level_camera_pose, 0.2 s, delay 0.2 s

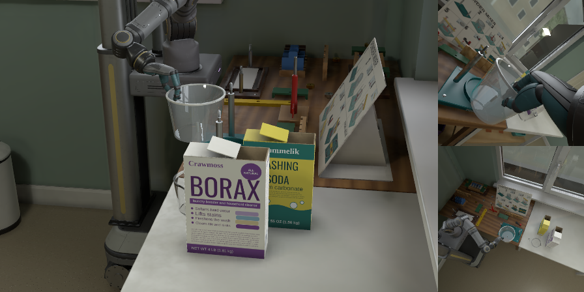R -129 663 1757, 35 91 -23, 75 -41 -52, 0, tips 12 31 104, 18 41 105, 1 42 104. Base. Camera 821, -1 42 91, 100 1 0
R468666689535591477575459448000t500500500i500500500m500500500 B500500500

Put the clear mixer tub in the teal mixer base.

R487673686534591475571458444000t504532483i498481489m503489493
